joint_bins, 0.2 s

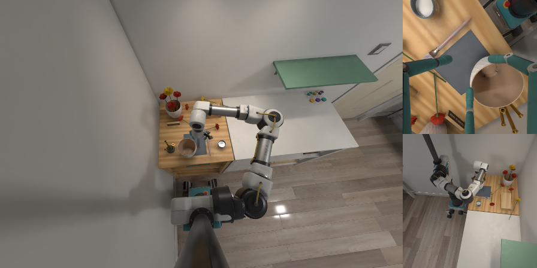R joints 98 30 -91 110 -85 91 147, 413 -22 988, 0 -2 -100, -38 93 -2, 72, tips 0 -42 200, 37 22 200, -37 21 200. Torso joints 350. Base. Camera 71 -12 1853, 42 -3 -91, -8 -100 0

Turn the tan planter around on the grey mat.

127 105 129 117 127 127 127 106 128 128 128 128 128 128 128 128 128 128 128 128 128
